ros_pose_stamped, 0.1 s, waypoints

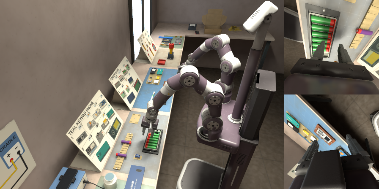R 401 -376 945, 36 -19 -91, -82 41 -40, 94. L 402 285 872, 15 -2 -99, 96 25 14, 44. Base. Camera -9 1114 1795, 39 -73 -56, -89 -46 -2
right_pose: {position: {x: 0.4010, y: -0.3758, z: 0.9451}, orientation: {x: -0.513, y: 0.833, z: -0.179, w: 0.103}}
right_gripper: {position: 0.0940}
left_pose: {position: {x: 0.4021, y: 0.2848, z: 0.8719}, orientation: {x: 0.612, y: 0.787, z: 0.037, w: 0.068}}
left_gripper: {position: 0.0439}
base: {forward: 0.0000, left: 0.0000, turn_left: 0.000}

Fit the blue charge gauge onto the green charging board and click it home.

right_pose: {position: {x: 0.4010, y: -0.3763, z: 0.9449}, orientation: {x: -0.513, y: 0.833, z: -0.180, w: 0.102}}
left_pose: {position: {x: 0.4077, y: 0.3858, z: 0.8674}, orientation: {x: 0.615, y: 0.788, z: 0.020, w: 0.017}}
base: {forward: -0.0006, left: 0.0006, turn_left: 0.001}
